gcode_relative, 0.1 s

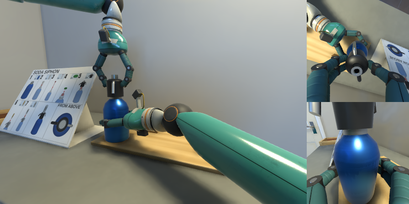R 512 312 79, 26 95 -17, 96 -27 0, 72, tips 0 -45 145, 12 43 146, -12 45 146. L 509 310 201, -1 0 -100, -35 94 0, 42, tips 0 29 145, 12 -31 146, -12 -31 146. Base. Head 23 8. Camera 187 36 197, 91 39 -15, 39 -92 0

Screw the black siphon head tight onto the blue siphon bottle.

T1 G91 G1 X0.0 Y0.0 Z0.0 A0.0 B0.0 C0.0 S57.0
T2 G91 G1 X0.4 Y0.2 Z-0.3 A0.0 B0.0 C-11.9 S27.0
